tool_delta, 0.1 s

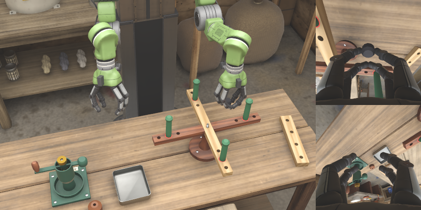R -166 1002 949, 3 94 -34, 92 -16 -35, 55, tips 19 -35 146, 18 36 147, -18 35 146, -18 -35 147. L 265 1061 1026, 1 99 -14, 95 3 31, 25, tips 18 20 146, 18 -22 147, -18 -6 142, -18 6 142. Base. Camera 2003, 0 72 69, 100 0 0

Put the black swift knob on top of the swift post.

R500500500500500500499t500500500i500500500m500501500r500499500 L482483484496500466485t500483494i500525491m500509495r500491496 B500500500
